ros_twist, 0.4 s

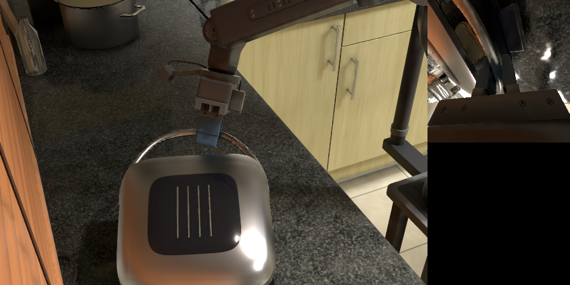R 415 -202 151, 39 34 -86, -43 -75 -50, 14. Camera 662 515 728, -27 -74 -61, -93 37 -4

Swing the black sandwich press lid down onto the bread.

twist: {linear: {x: -0.008, y: -0.019, z: -0.176}, angular: {x: 0.27, y: 0.10, z: 0.04}}
gripper: {position: 0.001}
